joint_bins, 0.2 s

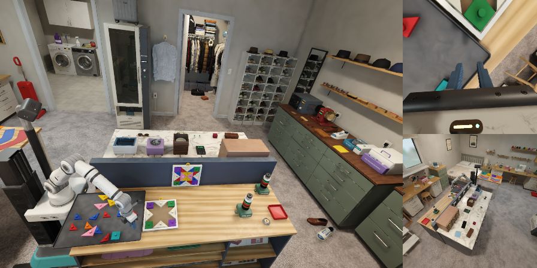R joints 31 35 83 0 50 103, 619 -336 80, 18 -11 -98, 70 -69 21, 27. Torso joints 359. Base. Camera 801 -1061 1255, 20 83 -53, 98 -16 13

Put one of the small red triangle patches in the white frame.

132 114 153 103 123 123 62 128 128 128 128
